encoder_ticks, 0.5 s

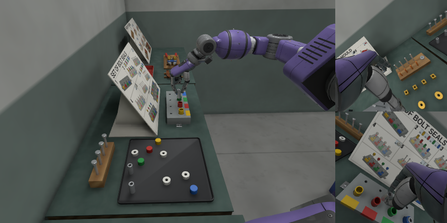R joints -19 84 54 102 83 -55 6, 479 -482 109, 1 1 -100, 100 3 1, 4, tips 15 32 124, 16 58 125, 6 45 63, -10 44 55. L joints 134 76 -75 136 79 -88 60, 429 238 232, 0 0 -100, -100 0 0, 96, tips 15 12 123, 21 -106 124, 4 -106 125, -13 -107 122. Torso joints 346. Base. Camera 528 326 516, 0 -84 -54, -100 1 -1
1827,3001,2663,3205,2995,1418,2118,4,15,32,124,16,58,125,6,45,63,-10,44,55,3577,2909,1192,3599,2949,1048,2731,96,15,12,123,21,-106,124,4,-106,125,-13,-107,122,346,0,0,2048

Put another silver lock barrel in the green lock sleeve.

1837,2991,2643,3100,3061,1439,1985,0,16,42,121,18,49,122,6,45,63,-10,44,55,3578,2909,1192,3598,2949,1047,2731,96,15,12,123,21,-106,124,4,-106,125,-13,-107,122,346,0,0,2048
